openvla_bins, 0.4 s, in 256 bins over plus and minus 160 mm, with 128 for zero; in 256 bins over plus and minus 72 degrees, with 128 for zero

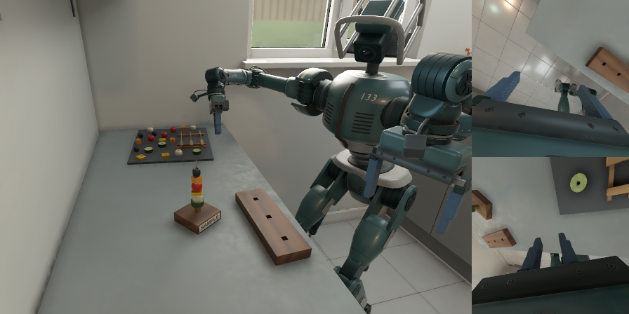R -67 -100 1137, 6 100 -4, -16 5 98, 32. L 277 81 497, -3 91 42, -59 -36 72, 110. Base. Camera 508, 3 -91 -42

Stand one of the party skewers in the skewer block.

102 120 166 123 196 121 74 128 128 128 128 128 128 255 128 128 128
